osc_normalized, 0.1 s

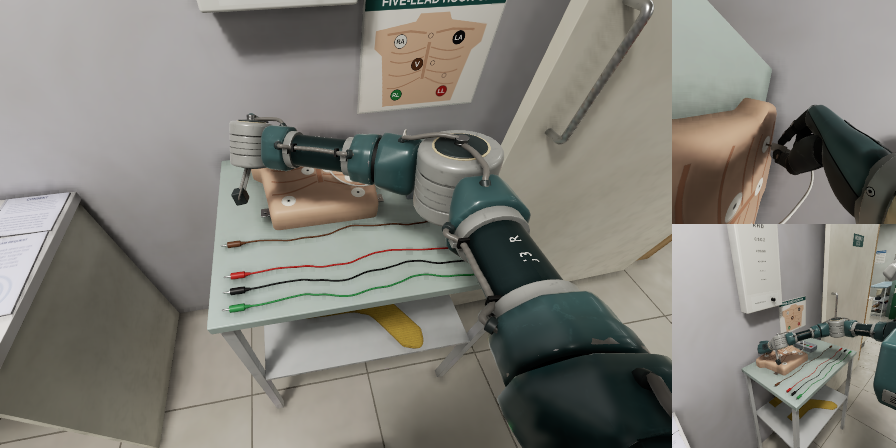R 753 20 81, 56 -56 -61, 69 72 -3, 1, tips 16 35 124, 16 58 126, 7 44 67, -10 42 60, -21 40 54. Base. Head -10 50. Camera 130 -15 528, 63 -11 -77, -17 -99 0

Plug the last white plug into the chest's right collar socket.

[0.001, 0.004, -0.002, 0.000, 0.000, 0.000, 1.00, 0.000, 0.000, 0.000, 0.000, 0.000, 0.000, 0.000, 0.000, 0.000, 0.000, 0.000, 0.000, 0.000, 0.000, 0.000, 0.000, 0.000, 0.000, 0.000, 0.000]
